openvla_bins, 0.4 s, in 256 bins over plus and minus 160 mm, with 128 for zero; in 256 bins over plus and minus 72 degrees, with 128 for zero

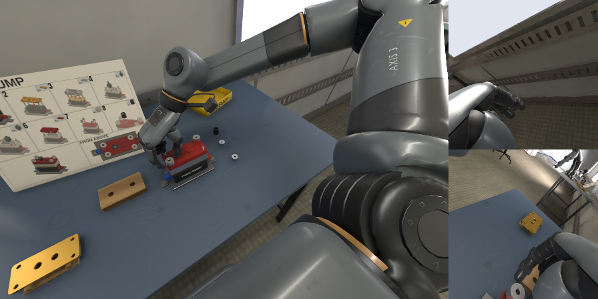R -149 23 442, 0 67 74, -76 48 -44, 14, tips 17 25 123, 25 68 125, 6 43 75, -13 40 67. L -620 295 104, -1 67 74, 97 17 -14, 96, tips 17 13 122, 29 -106 123, 6 -107 125, -18 -107 121. Base. Camera 1285, 0 -67 -74

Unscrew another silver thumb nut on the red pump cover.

128 129 130 128 128 128 11 128 131 128 128 126 128 128 128 128 128 128 128 128 128 128 128 128 128 255 128 128 128 128 128 128 128 128 128 128 128 128 128 128 128
